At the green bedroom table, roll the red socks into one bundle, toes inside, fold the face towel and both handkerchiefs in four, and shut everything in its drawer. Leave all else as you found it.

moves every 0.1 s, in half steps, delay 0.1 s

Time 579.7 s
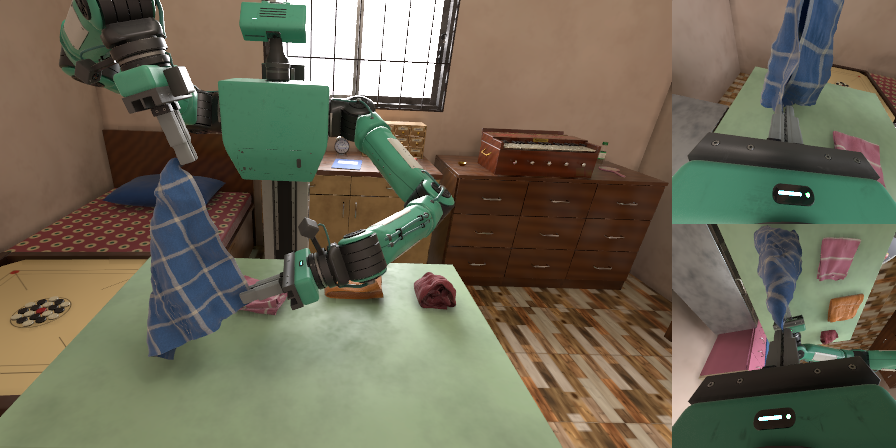C524 R443535387531595500499500600002e373500461 L464591386408538492491500600002e563576470

R480494514 L520470514500502488500
R480494516 L522468516500502486500
R480496518 L522466520500502486500
R480498522 L524464522502502484500e522458498
R480498524 L522462524502502484500e520458498
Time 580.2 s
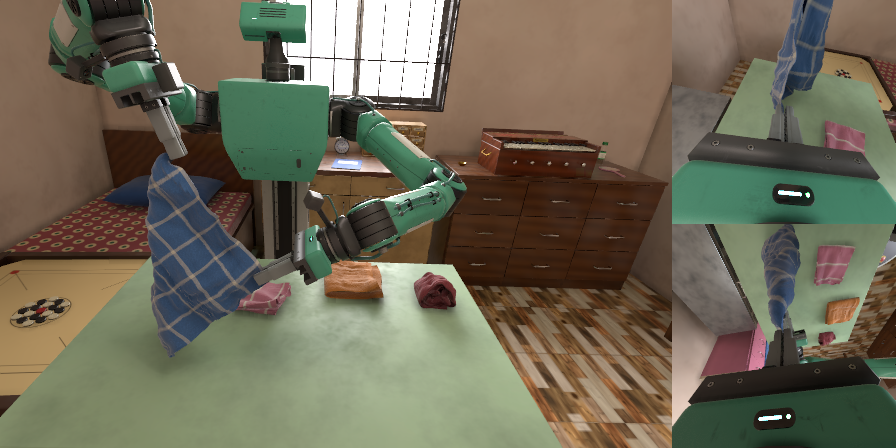C524 R438534391531595500499500600002e366500463 L470583390414550494493501600002e569567470

R480498526 L522460526500502484500e520460500
R480498528 L522462530500502484500e522462504
R482500530 L522462532500502484500e522460504
R482502532 L520460534500502484500e520458504
R484502536 L520460536502502484500
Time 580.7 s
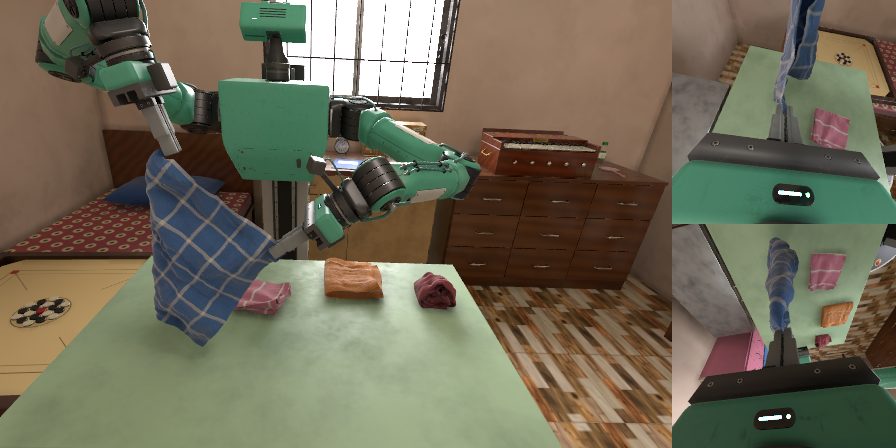C524 R434535398531595500499500600002e357499466 L476573398422562495494501600002e576556472

R484504538 L520460538502502484500
R486506540 L518462540500504486500
R486506540 L516462542500504486500
R488506542 L516462544502502484500
R488508544 L516464546502502484500
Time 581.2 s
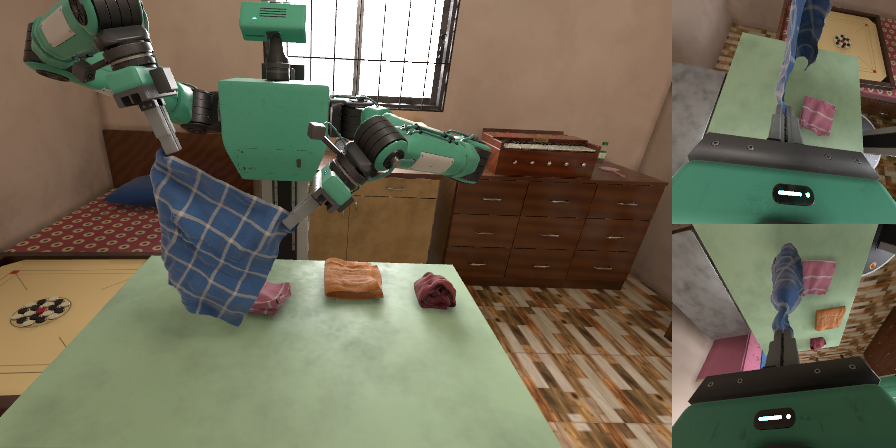C524 R431536407531595500499500600002e348499470 L481565407430571497496501600002e582547475

R490508548 L514466548500502486500
R492508548e474498518 L512468548500502488500
R492510548 L510470550502502488500
R494512550 L512472550502502488500e510470508
R494512550 L510474550500502488500e514470510
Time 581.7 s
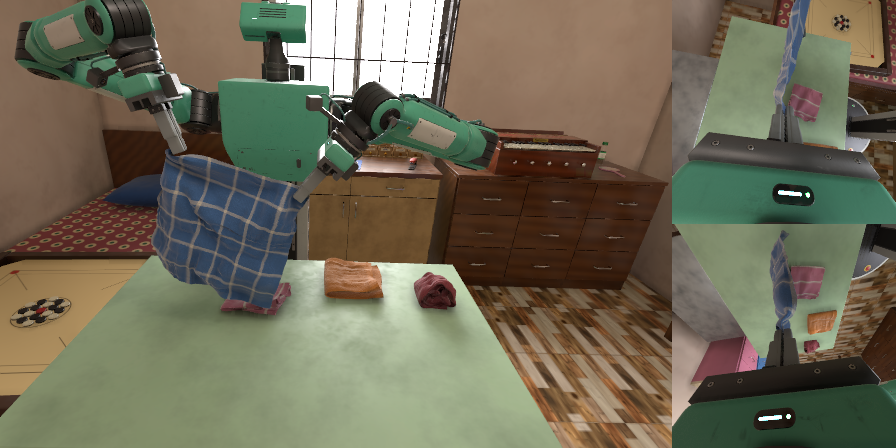C524 R429539419531595500499500600002e339499476 L484557419439579498497501600002e586540478

R494512550 L508476552500502488500
R494512550502500500500 L508478554502502490500
R496512550 L506480552502502492500
R498512552 L506482550500500492500
R498512552 L506484550500500492500
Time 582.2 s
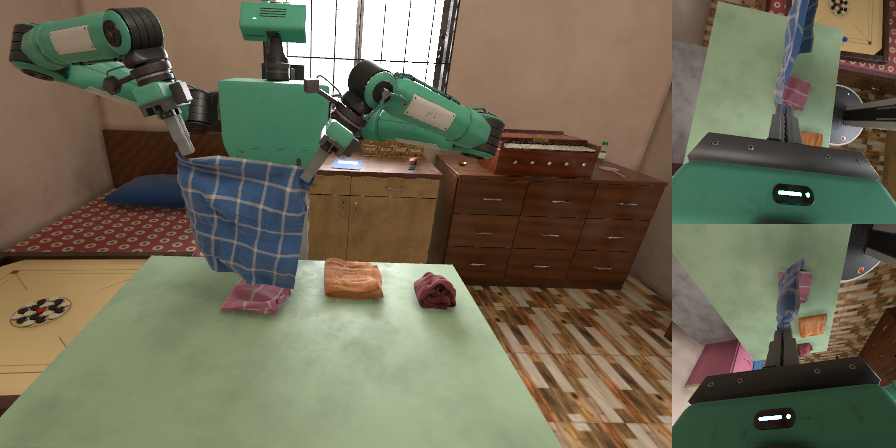C524 R428543433531595500499500600002e333500480 L486552433447585498498501600002e589535481

R498512550 L506486552500502492500
R500510548e486498514 L504488550502502494500
R500510546 L504492548502502494500e510484512
R500510546 L504494546e508484512
R498510546 L504494546500500496500e510494512
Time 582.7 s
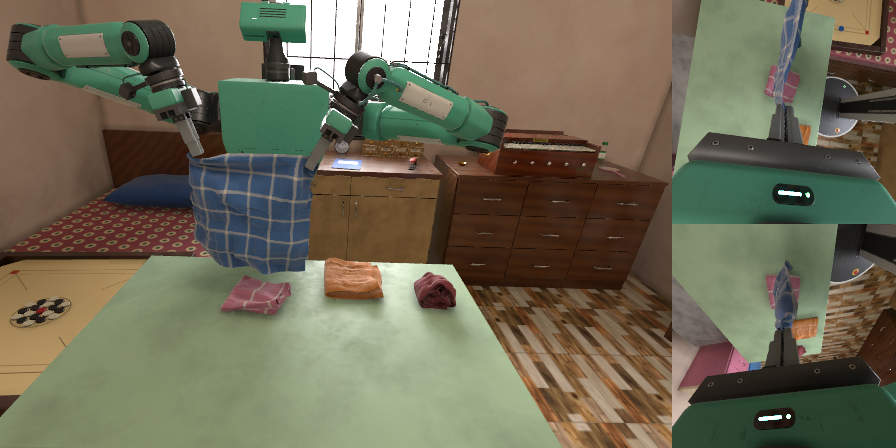C524 R428546444531595500499500600002e329500484 L487550444451587500499500600002e593531485

R498508544 L502496544500500496500e506498508
R500506540 L502496540e508496510
R500506536 L502496536500502498500
R500506534 L502500534
R498504530 L502500530
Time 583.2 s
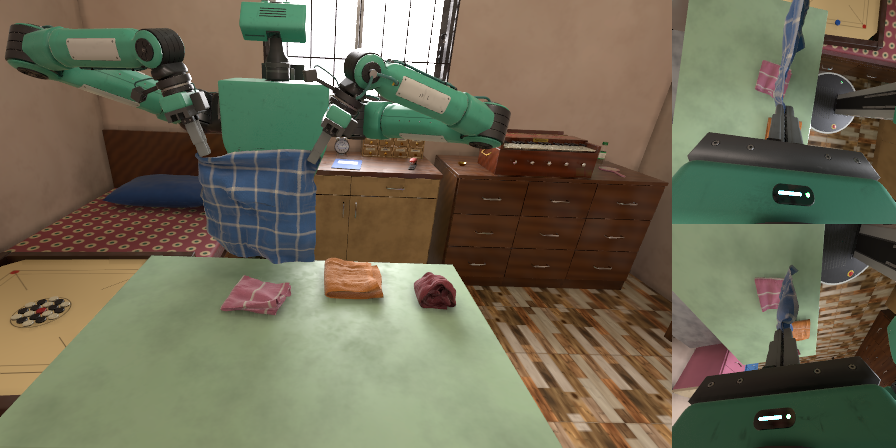C524 R428549455531595500499500600002e326500487 L488550455453588500500500600002e595530488

R498500520 L500500520
hold
hold
R500500500
hold
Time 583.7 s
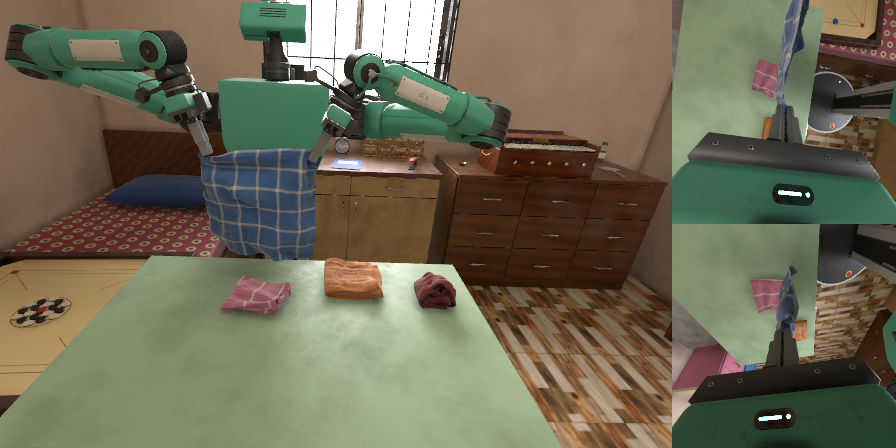C524 R428549456531595501499500600002e325500488 L488550456453588500500500600002e596530489

hold
hold
B502503500
B506512500
B511525500
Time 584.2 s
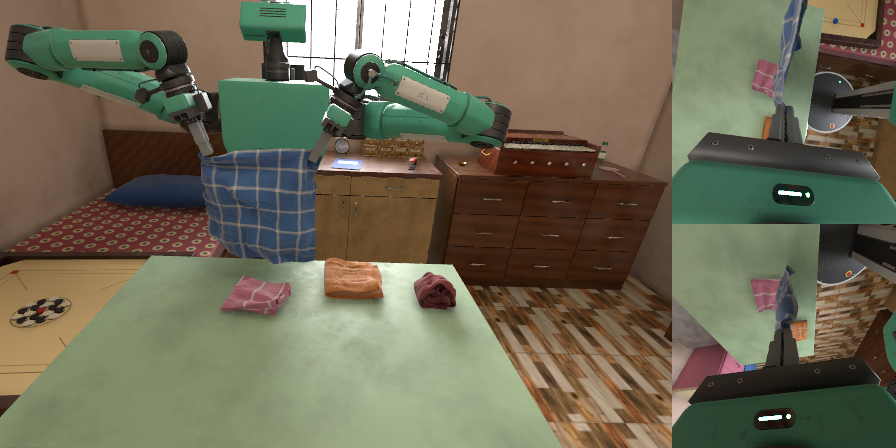C524 R430549455531595500499500600002e327500487 L490549455453589500500500600002e597530488

B516537500
B521547500
B525554500
B527559500
B527558500
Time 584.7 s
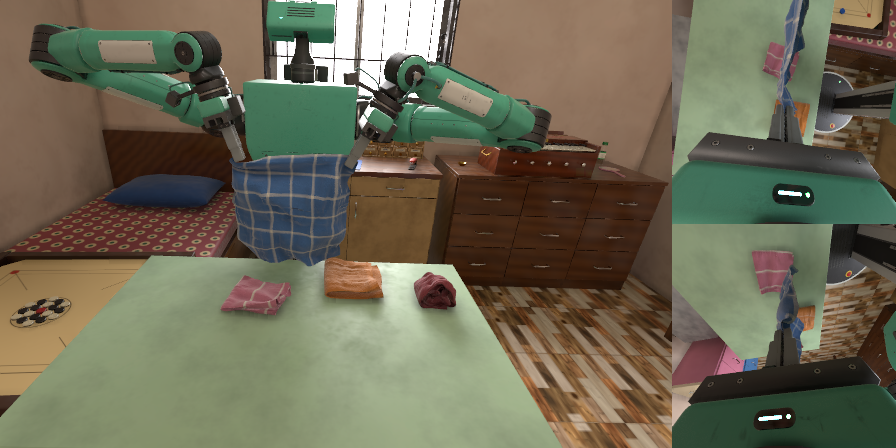C524 R458549442531595501499500600002e351500476 L518550442453588500500500600002e622531477

B526557500
B524552501
B521546501
B516536500
B511524500
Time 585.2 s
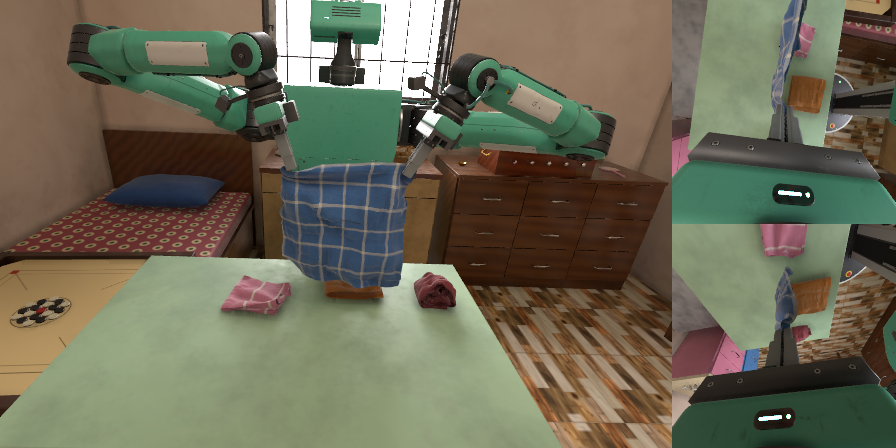C524 R482549432530595501499500600002e377500464 L541550432453588500500500600002e648530465

L492496506 B505511500
hold
R492498504
hold
hold
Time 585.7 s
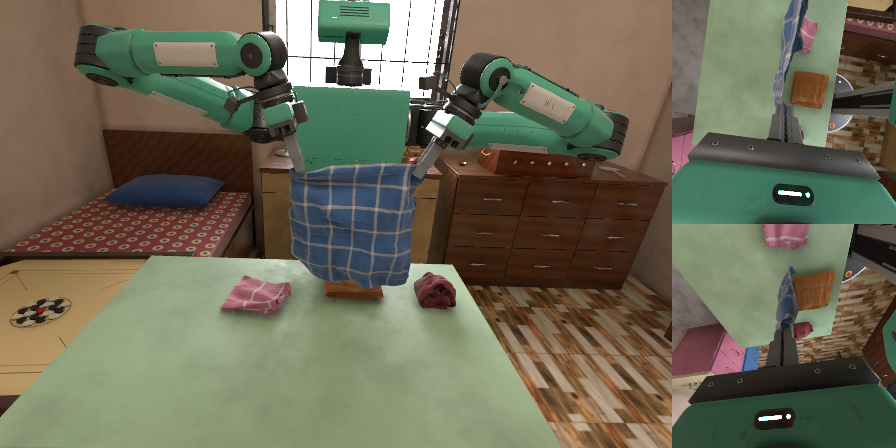C524 R482549431531595500499500600002e380500463 L542550432453588500500500600002e650530464

hold
hold
hold
hold
hold
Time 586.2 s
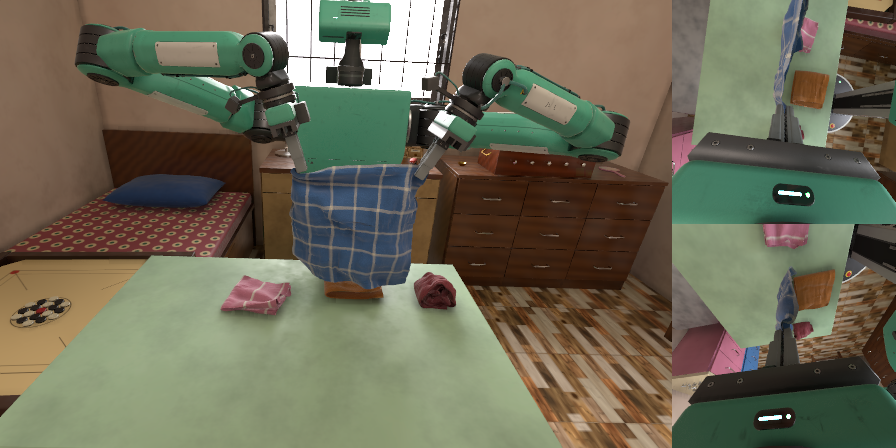C524 R483549431531595501499500600002e380500463 L543550431453588500500500600002e651530464

hold
hold
hold
hold
hold
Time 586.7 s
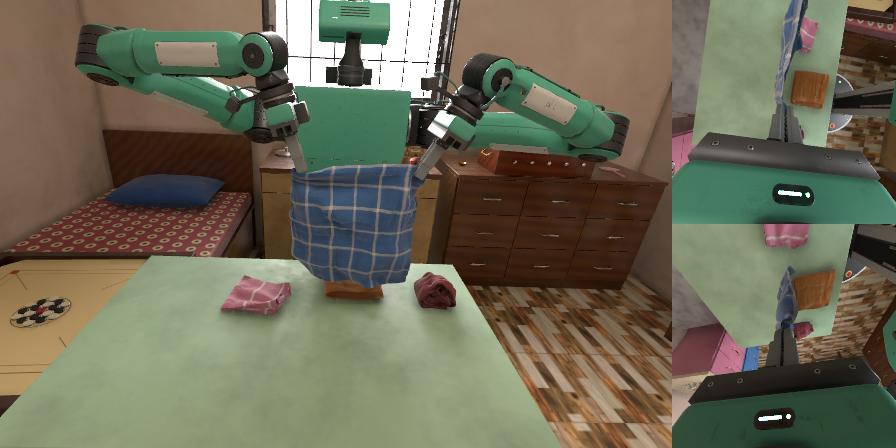C524 R483549431531595501499500600002e380500463 L543550431453588500500500600002e650530464

hold
hold
hold
hold
hold
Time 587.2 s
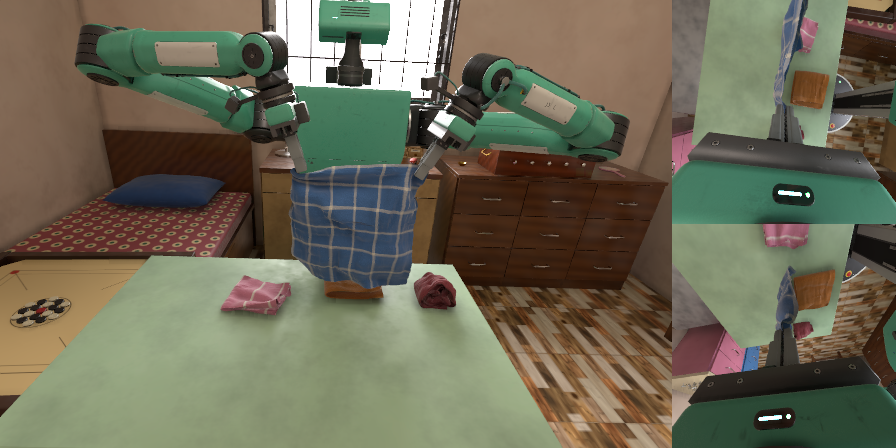C524 R483549431531595501499500600002e380500463 L543550431453588500500500600002e650530464

hold
hold
hold
hold
hold
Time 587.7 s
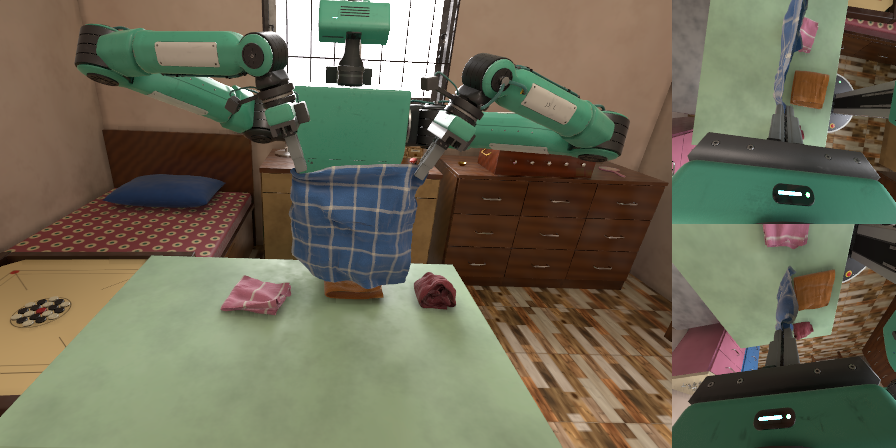C524 R483549431531595501499500600002e380500463 L543550431453588500500500600002e650530464

hold
hold
R500516496 L500516496
R500534490 L502534492
R500546488 L502542488
R500544488 L504542486
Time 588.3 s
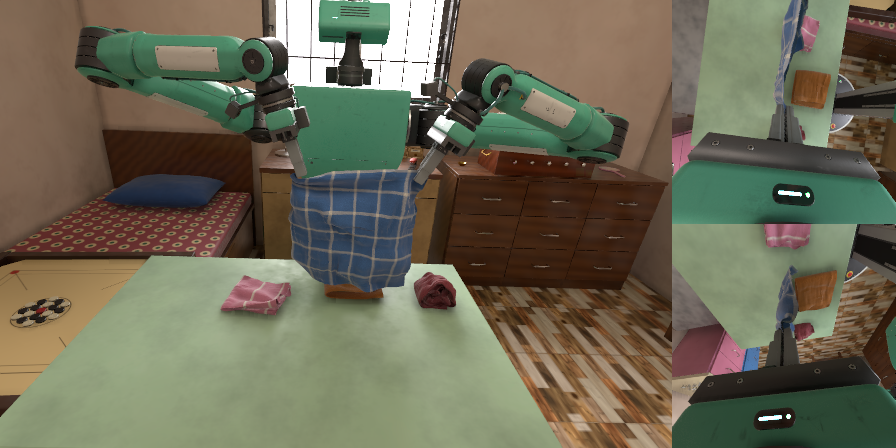C524 R483554429531595501499500600002e380503461 L543555430453588500500500600002e651533464

R500542490 L502540488
R500542488 L502540490
R500542484e508514486 L502538486
R500538480 L504536480
R500534472498498500500 L502534472
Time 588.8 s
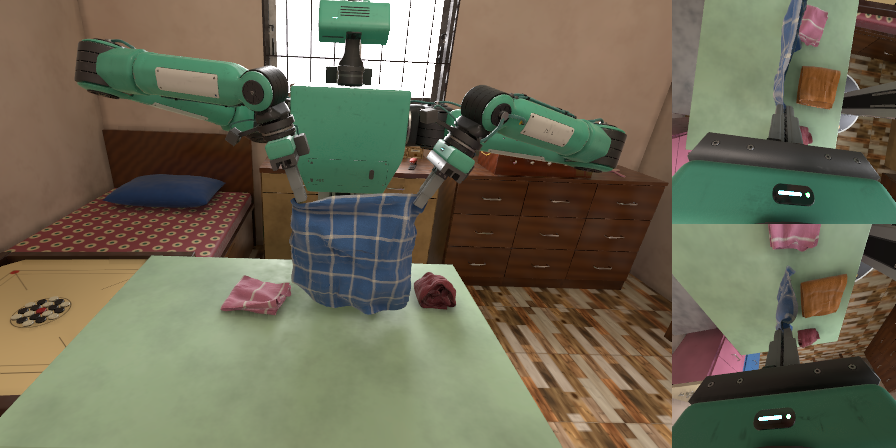C524 R484565425531595501499499600002e381507458 L544565426453588500500500600002e651539464

R500530466498494500500 L502530466
R500526460498494500500 L500526460e488506486
R498524456496494500500 L500524456
R498522454496494500500 L502522454
R500524456496494500500 L502522456
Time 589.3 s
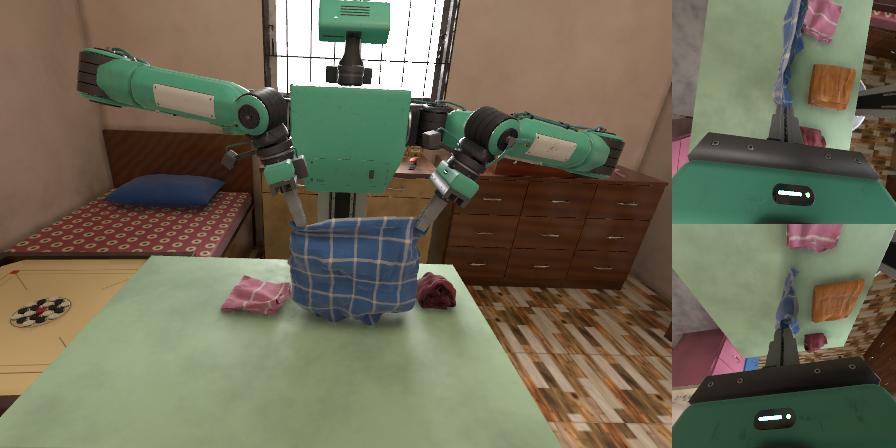C524 R484573415531595501494501600002e384512453 L544573415453588500500500600002e648541461

R500522456496494500500 L500520456
R500522456496494500500 L500522456
R498522458498494502500 L500522458498500498500
R498522460498494502500e520510482 L502520460
R500520460496492502500 L502520462500500496500
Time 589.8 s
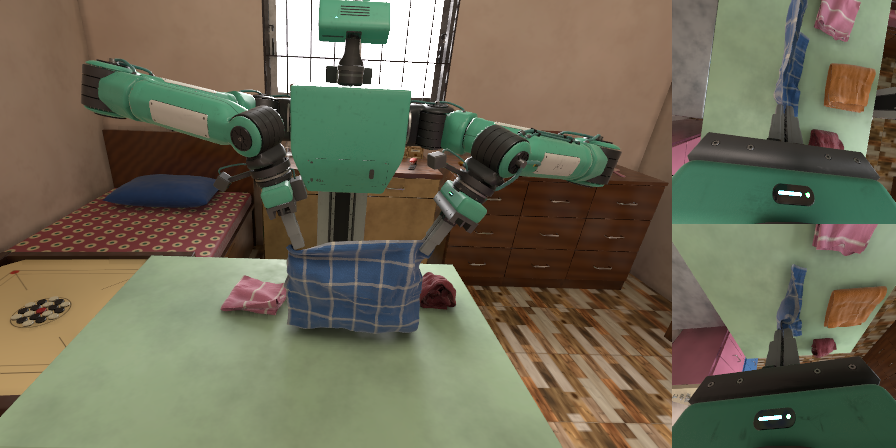C524 R484579403531595501488503599002e388516448 L544580403453588500500500600002e644545457

R500520462496492502500 L500520462
R498520462496494502500 L500520460500500496500
R500520462496494500500 L500520460e476502478
R500520462498492500500 L502520462498498496500
R500520462498492502500 L502518462
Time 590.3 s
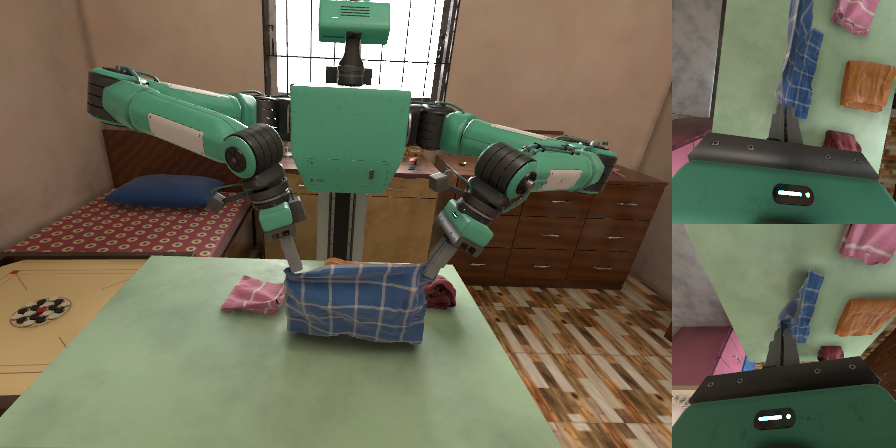C524 R484586391530595501481505598002e393520444 L544586391456590500500500600002e639546452

R500520462496492502500 L502522464500500496500
R500522464496494502500 L500522464
R498522466496494500500 L498522466
R498524468498494502500 L500520468498500498500
R500522472498492502500 L502522472
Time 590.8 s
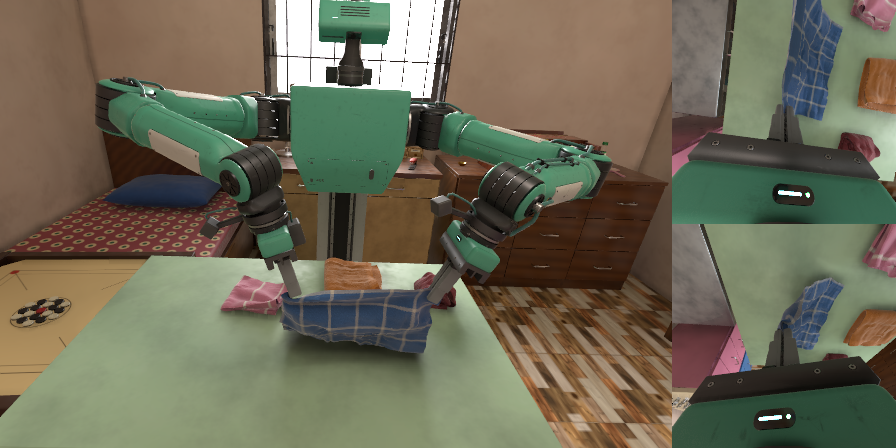C524 R484591382529596500475507597002e398525440 L544592383458591501500499600002e633548447

R500522472496492502500 L502522472498500498500
R500524472496492502500 L500524472500500498500
R498524472496494502500 L500524472500500496500
R500524472498494502500e526516486 L500524472
R498524472498492502500e528512486 L500522472
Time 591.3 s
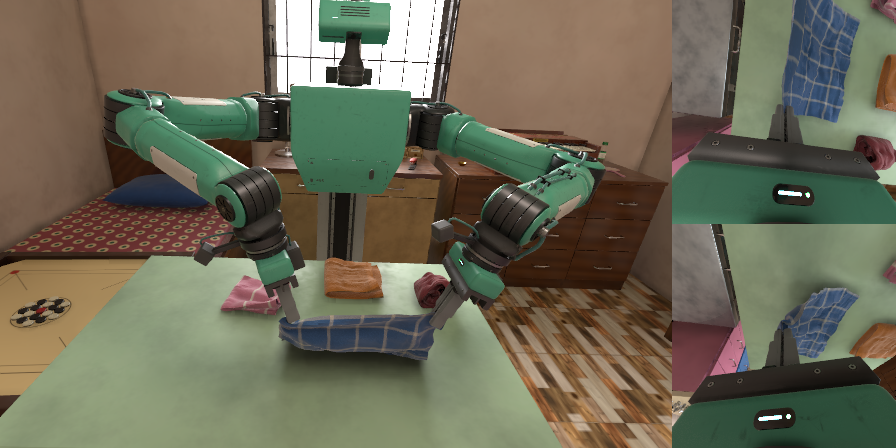C524 R484598374528596500469509595002e403529437 L544598375460592500500499600002e628551444

R500522472498492502500e528516486 L500522472498500498500e476506486
R500522472496492502500 L500524472e474502484
R500524472496494500500 L500522472500500496500e472506486
R500526474496494500500 L500522472e470512486
R500522472498492502500 L500522472e468512484
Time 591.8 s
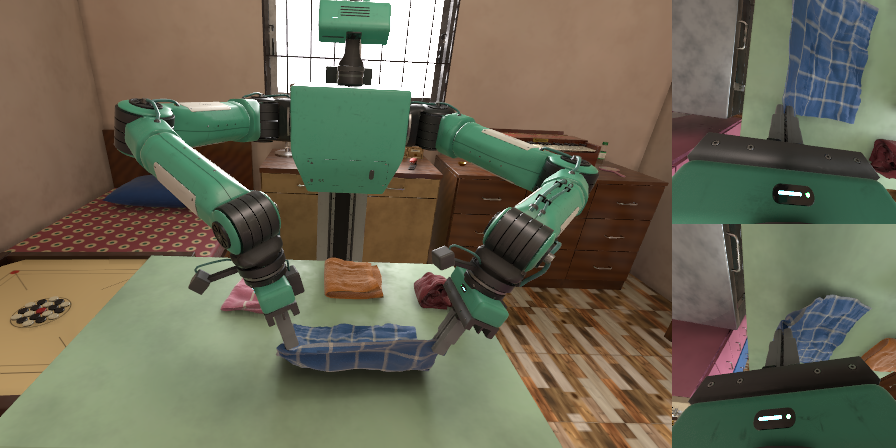C524 R484605366527596500463510592002e409533434 L544605367462592500500500600002e622552440

R500522476498492502500 L500522476500500498500e470512486
R500512486 L502514486e480504490
Le488504494
R498496502 L500496502
hold
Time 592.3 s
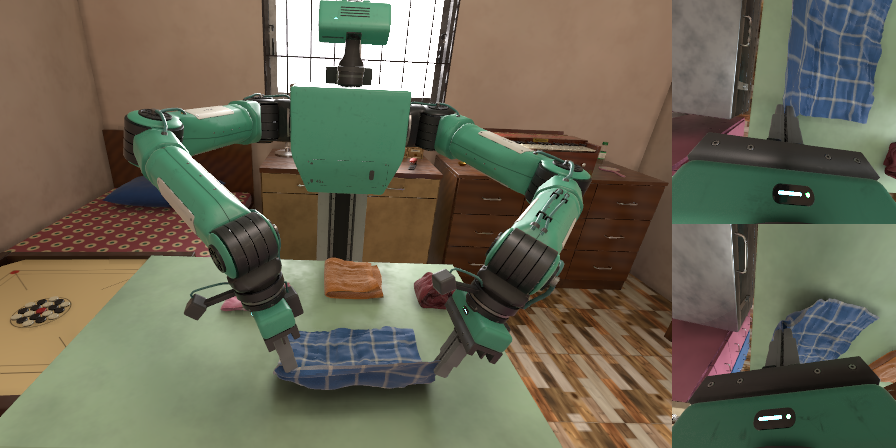C524 R484608362526596501459511590002e412535432 L545609362463593500500500600002e619554439

hold
R500500502
R502500502
R502500502 L502496502
hold
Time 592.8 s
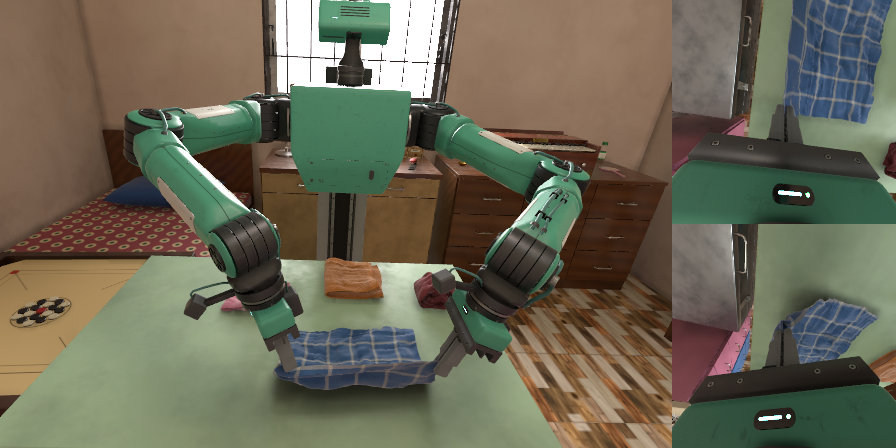C524 R484609362526596501459511591002e413536432 L545609362463593500500500600002e619554439

hold
hold
R498496522496494500500 L500496522494500498500
R498492542492488500500 L498494542488500498500
R498488552490484500500 L498490554486500498500
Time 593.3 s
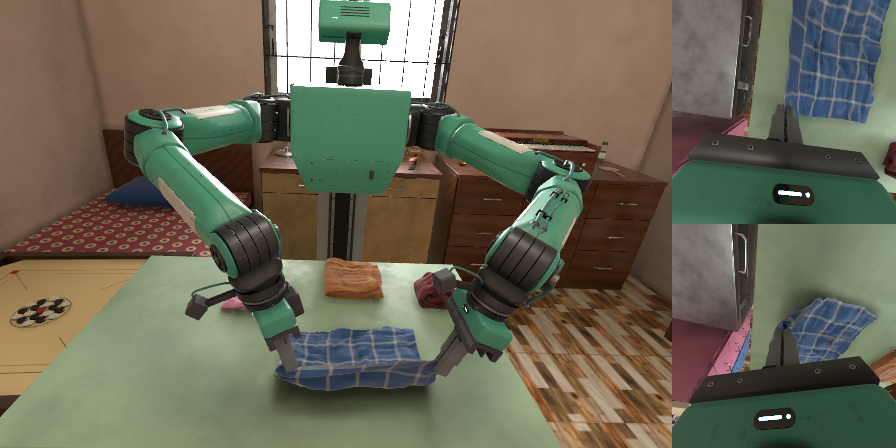C524 R484609365526596499455513588002e409535434 L545609366464593496499504600002e623554441

R498488550490484500500 L498490554488500498500
R498494548492486500500 L498494550488500498500e534494522
R498498546492486498500 L498498546488500498500e532494522
R498502544492486498500 L498498544486500498500e530498522
R498504544492486498500 L498504546486500498500e528502522
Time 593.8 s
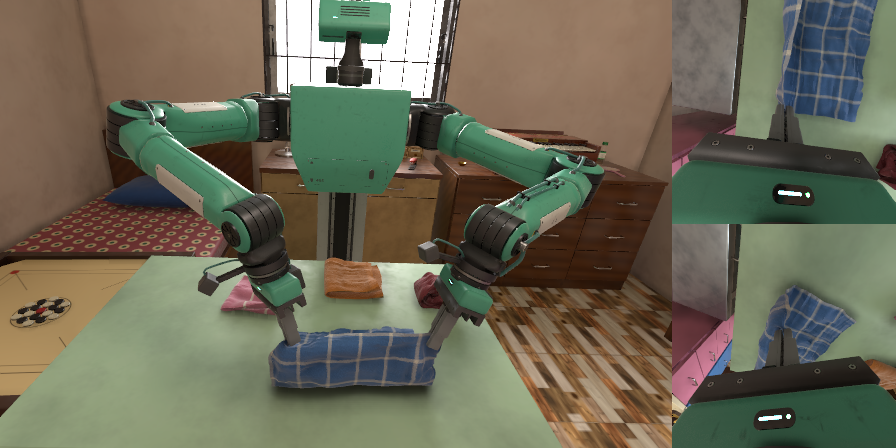C524 R484608377527596494444521580002e400532438 L545608378466593485499515599002e633552448

R498508542492488500500 L498508544486500498500
R498510540492488500500 L500510540486500498500
R498512540492488498500 L498510540486500496500
R498512540492488498500 L498512540486500496500
R498512538490488498500 L498512540486500498500
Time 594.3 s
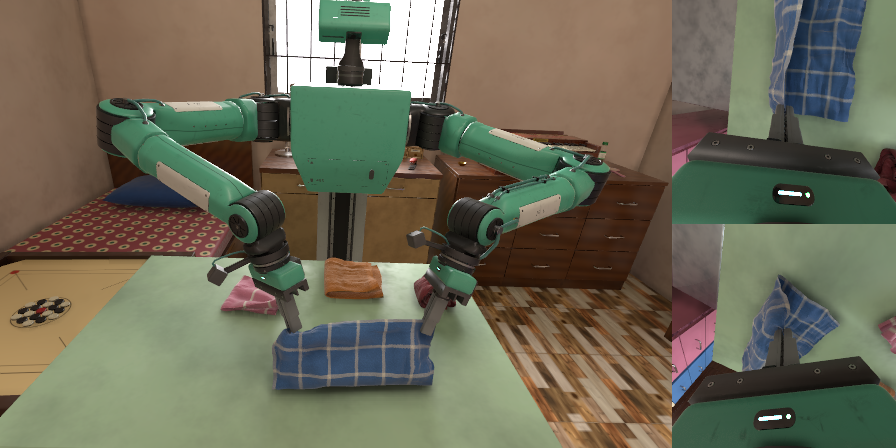C524 R484610388529595490436527572002e393533442 L544611388468591473499528596002e640553454

R498514536490488498500e482502512 L498514538486500498500
R498516534492488500500 L498516534486500498500
R498520530492490500500 L498520530488498498500e508506510
R500522526490490500500 L498520528488498498500e506508510
R498524526490490500500 L500522526488500498500
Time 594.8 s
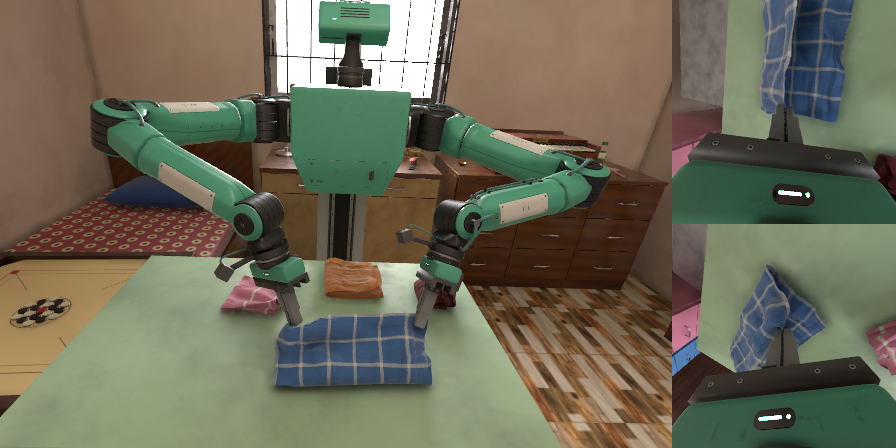C524 R483615395531594485430533563002e389533445 L544615397470588462499539592002e643556458

R498524528490490498500 L500526528488500498500
R498522526490492498500 L500524528488498498500
R500522526490492500500 L498522526488498496500
R500522524492490500500 L498520524488500496500
R500522520494492498500 L498520520488500498500
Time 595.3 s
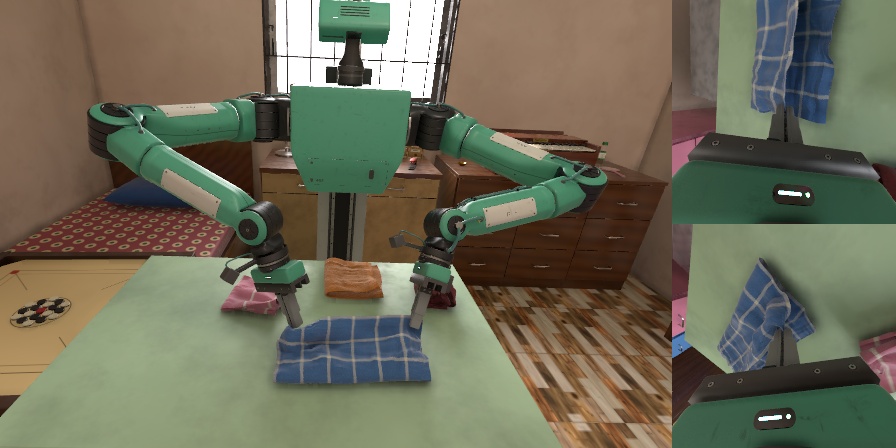C524 R483622402533592480425538554002e386537447 L544622403473584453500549587002e645561461

R498520518496496498500 L500522518490498500500
R500520516496496500500 L500520516492498500500
R500518514 L500518514494500498500
R500518514498496498500 L500518514492500498500
R498518514 L500518514492500498500
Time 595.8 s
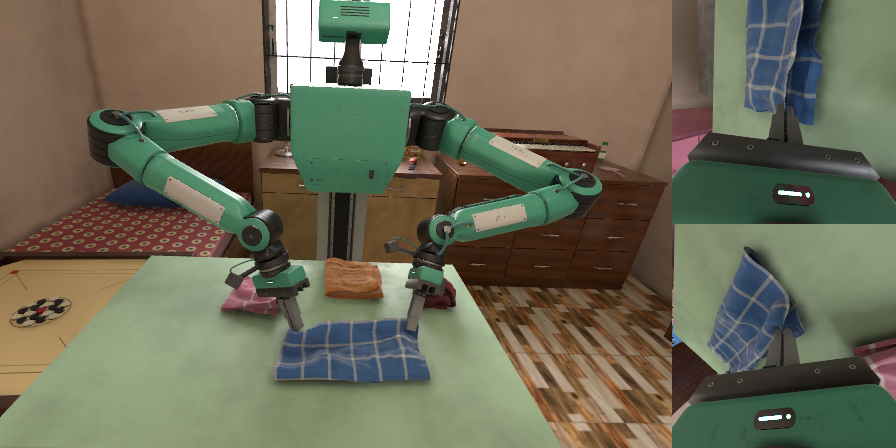C524 R483627405534592479423540550002e385540448 L544627406474581447500554584002e645566464

R498520514496496498500 L500518514492500498500
R500516514 L500516514494500498500
R500510510 L498510510496498500500
hold
L500498502498500500500
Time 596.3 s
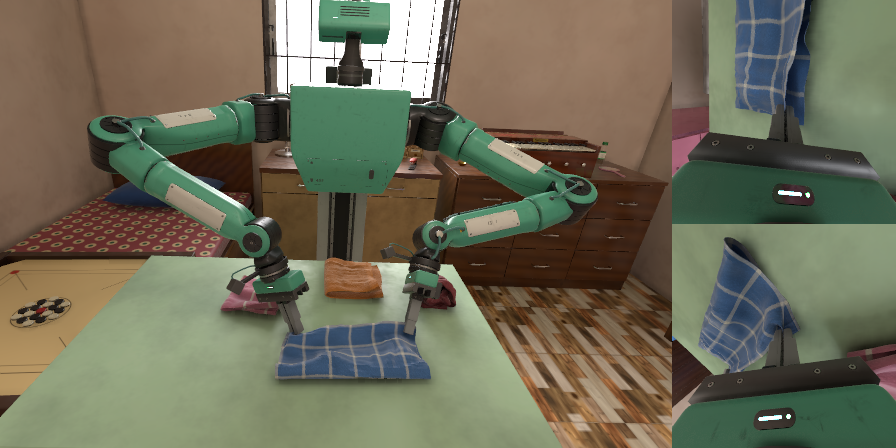C524 R483631408536591478423542548002e384543448 L544631409475578443499559581002e645570465

hold
hold
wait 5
R502498506 L500500504
R502500510 L500500506
R504502514 L500500508
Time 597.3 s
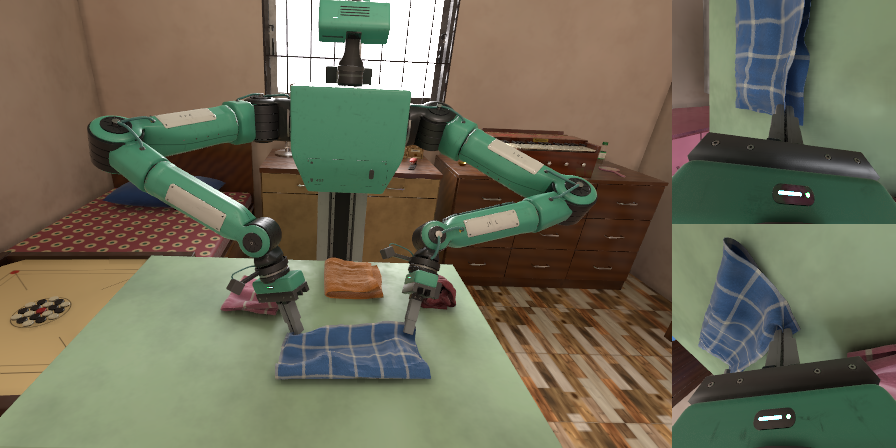C524 R483631408536591478423542548002e384543448 L544631409475578443500559581002e645570465

R502502514 L500498508
R502500514 L500498508
R502500514
R502500510 L500500504
hold
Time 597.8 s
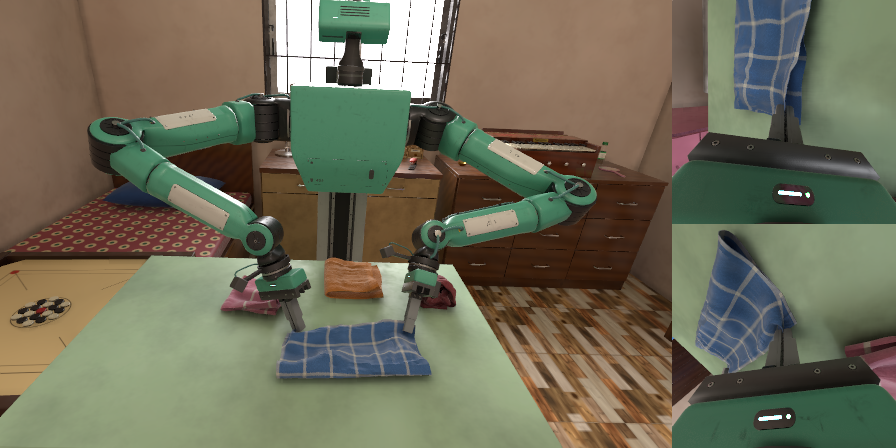C524 R484632411536591478423542548002e384544449 L544631411475578443500559581002e645570466

hold
hold
R498496504500500500511 L500496500500500500510
R494494506500500500524 L500492496500500500518
R492492506 L500494494
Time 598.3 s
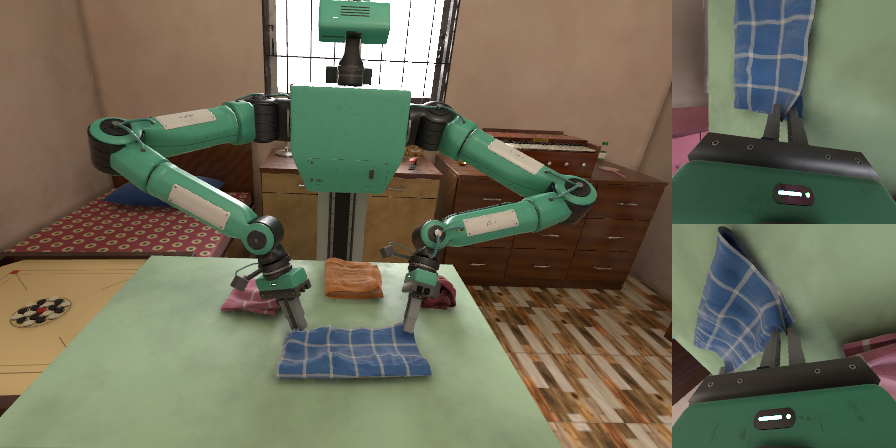C524 R483631412536591478423542548026e384544449 L544630410475578443500559581020e645570466

R492490506 L500496496
R494486506 L504494504
R494484506500500500503e496484502 L510492514
R494482504 L514490518e516486510
R494482504 L514490520
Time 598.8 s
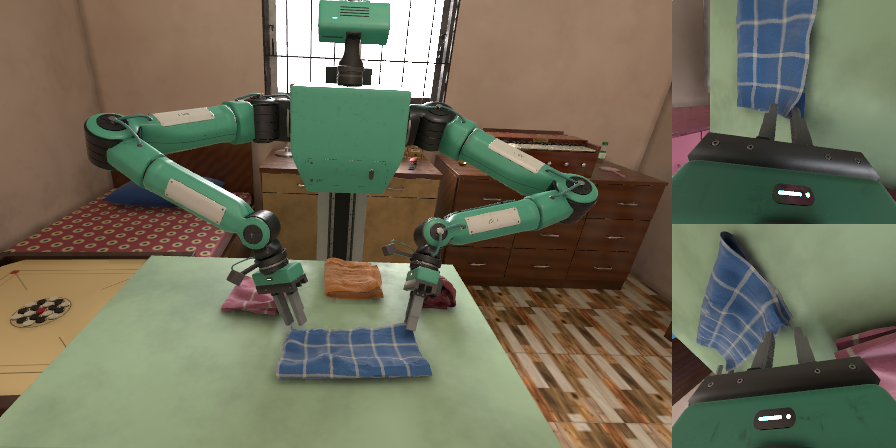C524 R482628413536591478423542548029e382541451 L546629412475578443499559581020e647568467

R492484504 L514492518
R492482506 L514492520500500500503
R488470508 L510474516
R482458510498500500503 L504458512
R478450512 L502448508
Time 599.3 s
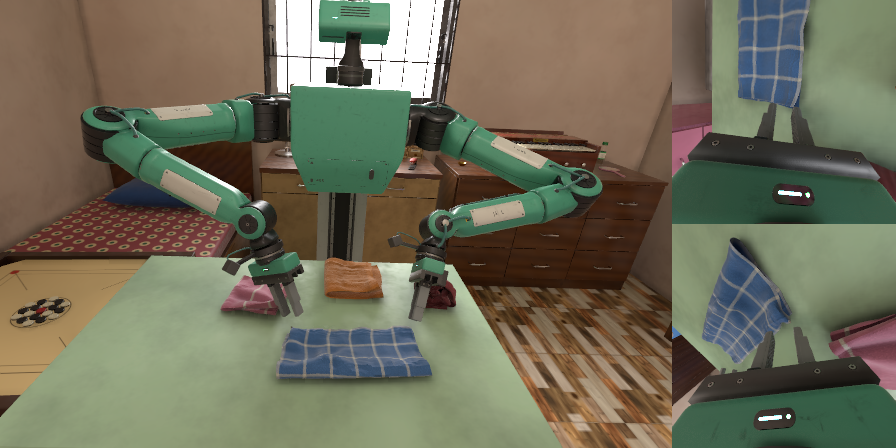C524 R479621414536591477423542548032e378537454 L549624415475578443499559581023e651565470

R474450512500498500500 L500450506502498500500
R458454514502492508500 L492462500510490504500
R438458516504484514500 L484476494518480508504
R426460518504480518500 L478484490522474508500
R424458520504480518503e472466542 L478482490524474508500
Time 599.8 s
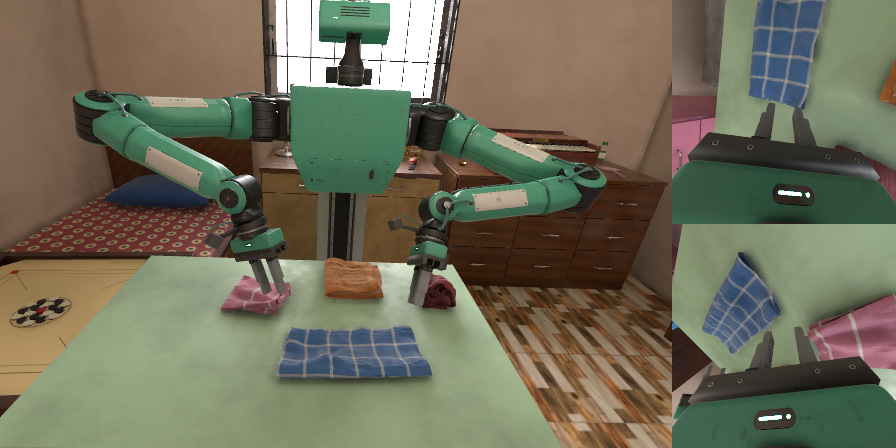C524 R466610417530594482416535541032e370530464 L546616415478583449487550586027e648562465

R426458520504482520500 L478482490524474508500
R426458518506482520500 L478482490524474510500
R424460520506480520500 L478484490524472510500
R430462518504482518500 L480482490524472508503
R456474512502488512500 L478482490522474508500e470492468
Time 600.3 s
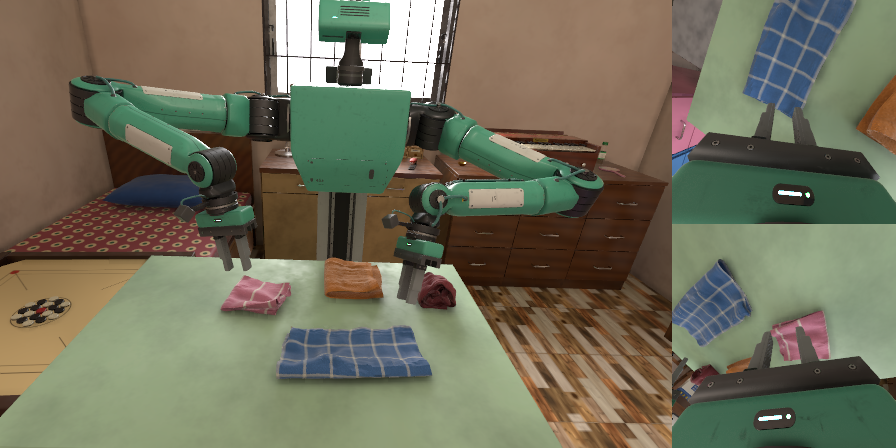C524 R446599423516598491405518526035e362524476 L540611411482592465460526588030e640562456

L478482490522474508503
L480484490524474510500
L478482490524474510500
L478482490522474510500
L478482494522476508500
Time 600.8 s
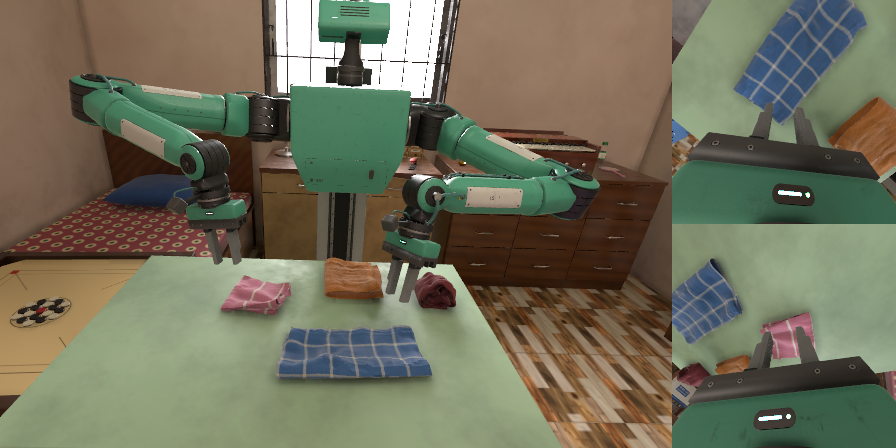C524 R445598423515598491405517525035e361524477 L534607408481596480439504579031e632561449

L486488496514484504500
R500498502
hold
hold
hold
hold
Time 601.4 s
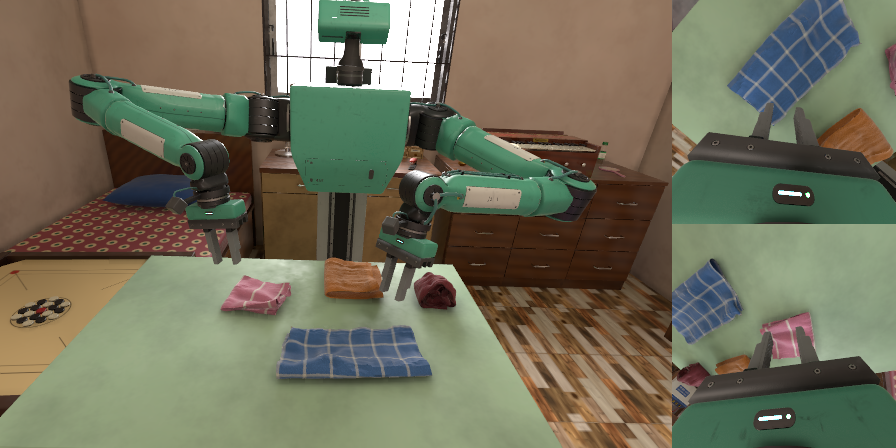C524 R445598423515598491405517525035e361524477 L532606408481597483435500576031e630561448

L502500502
hold
hold
L502498502
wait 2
L472502492500496500500
L444506482502492500500
L428508478504490500500
L428508478502488498500
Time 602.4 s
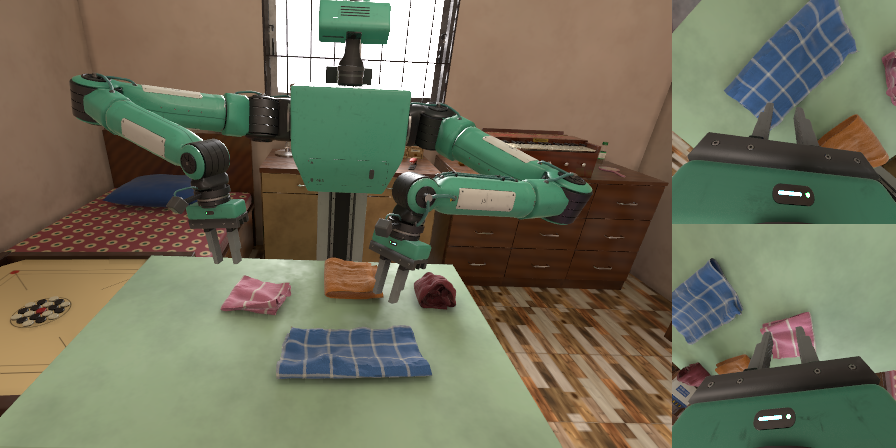C524 R445598423515599491405517525035e361524477 L525607405482597484432500574031e621563442

L430506478502488498500e424502462
L434506480502488498500e426500466
L442506482502490500500e436502474
L454506486502490500500
L480502494502490500500
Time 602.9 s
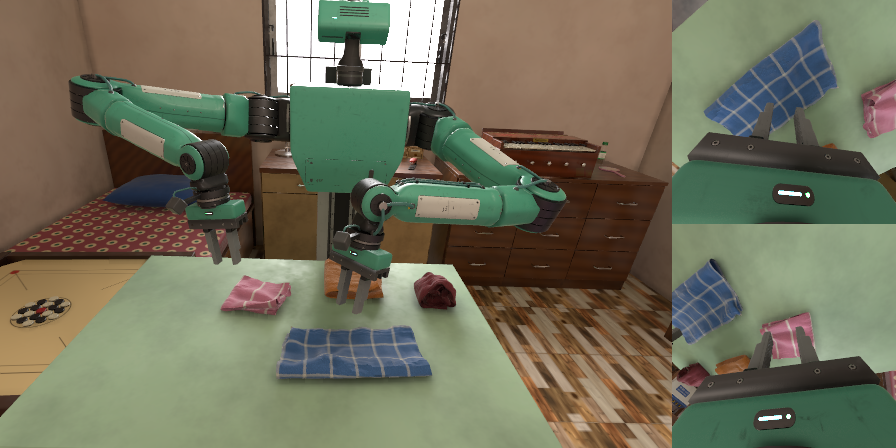C524 R445598423515598491405517525035e361524477 L508609400485598484425499566031e604563434

L502502504500492498500
L522500510500492498500
L534500514502492500500
L538500516502494500500
L538500516502494500500
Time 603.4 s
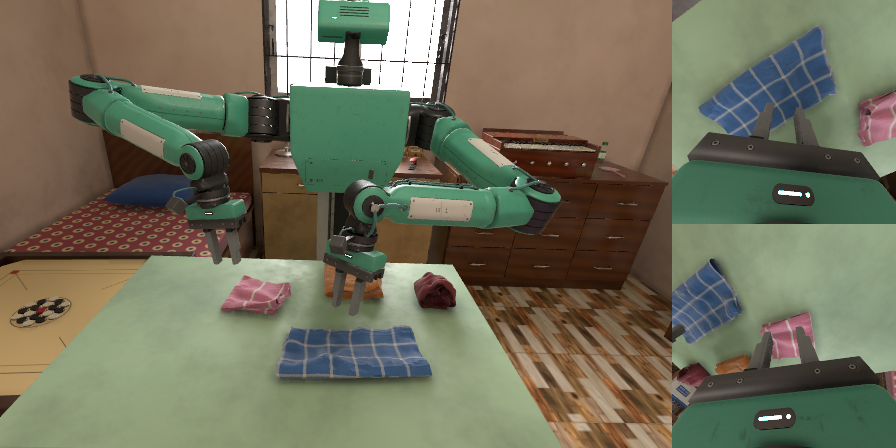C524 R445598423515598491405517525035e361524477 L512610401487598485420499560031e607564436

L538498516502492498500
L534498516502492498500
L522498510
hold
hold
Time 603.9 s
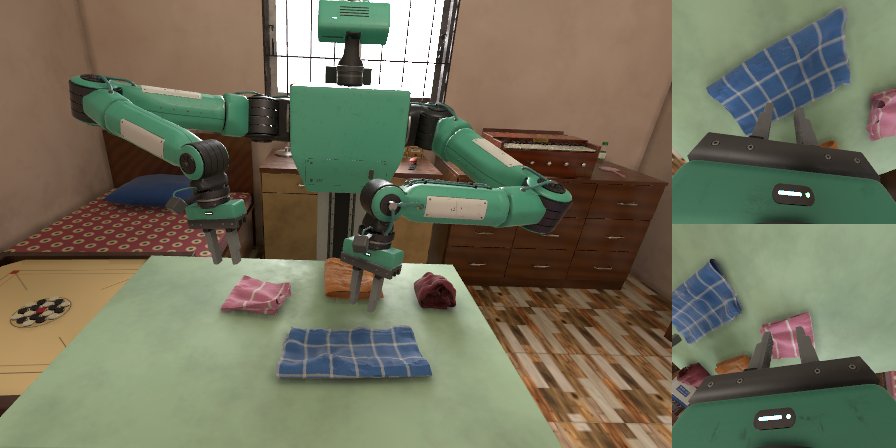C524 R445598423515598491405517525035e361524477 L518610404489598485417499556031e613564438

L502500502
L498502500500498500500
L474512494504486498500
L448522488508472496500
L430530484508464494500
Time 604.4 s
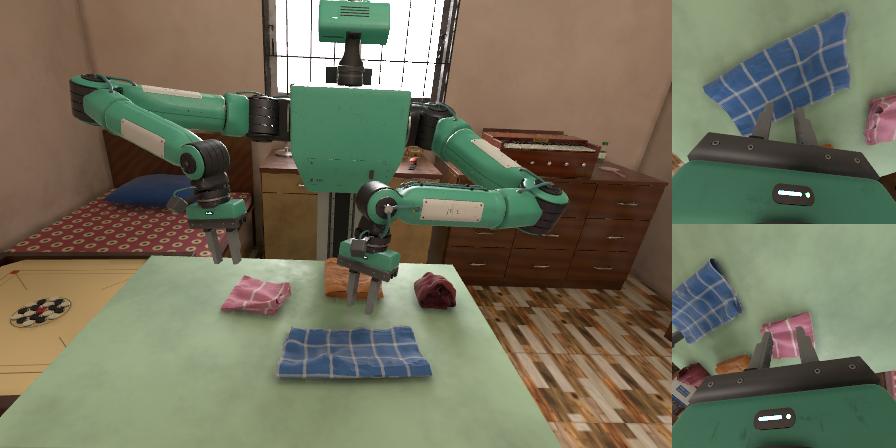C524 R445598423515599491405517525035e361524477 L513613402492599487412499548031e605566436

L430530482508462494503e408512476
L430530484508464496500e410512482
L432528484508464496500e408512486
Re504492496 L432530484508464494500
L432530482508462494500
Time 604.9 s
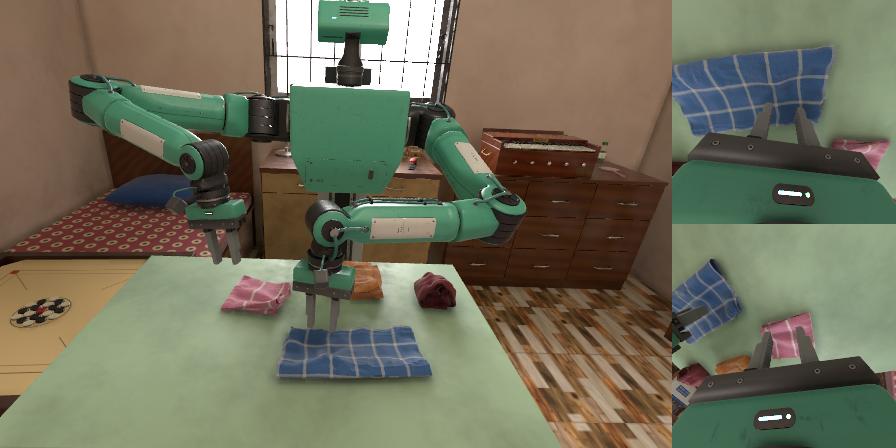C524 R445599423515598491405517525035e361523477 L494621397501600494401502516034e581569431

L430530484508464496500
L436528486506466496500
L460530492504478498500
L488532498
L504534500
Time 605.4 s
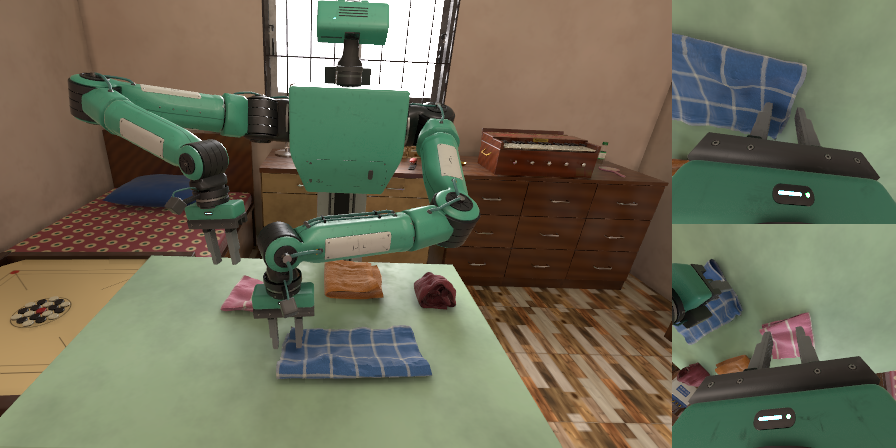C524 R445598423515598491405517525035e362523477 L481631394505600501400505493034e563573433

L504532500498500500496
L504520502
L504506504500502498495
L506502504
L510502504500500498494
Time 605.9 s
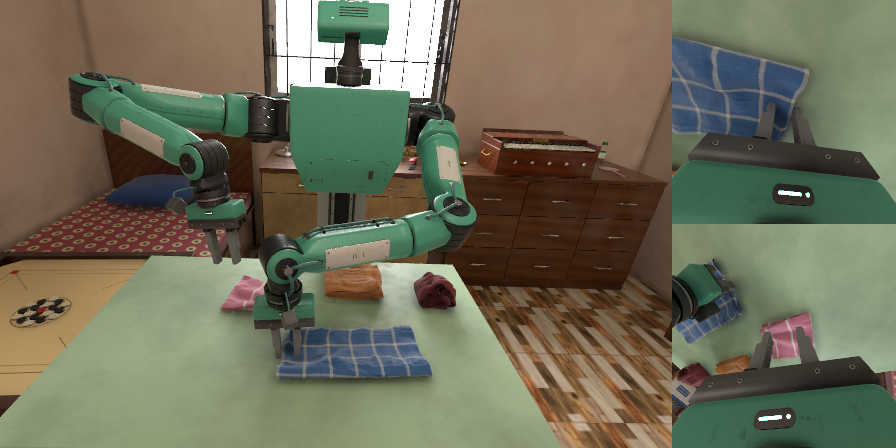C524 R445599423515598491405517525035e362523477 L481634394505600500400505493020e563574433

L512502504500500498500
L512502502500500496495
R502498502 L510502502
L508502502502500496496
L510502502502500494500
